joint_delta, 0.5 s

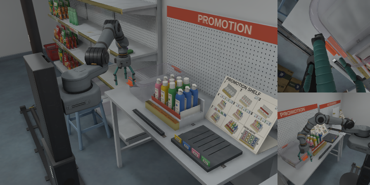R joints -23 -24 65 72 -13 50 -55, 520 392 124, 0 0 -100, 100 -3 0, 124. Torso joints 901. Base. Camera -268 -1207 944, 43 78 -45, 86 -51 -5

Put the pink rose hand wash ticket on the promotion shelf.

R487542535410481561454500 B500500500
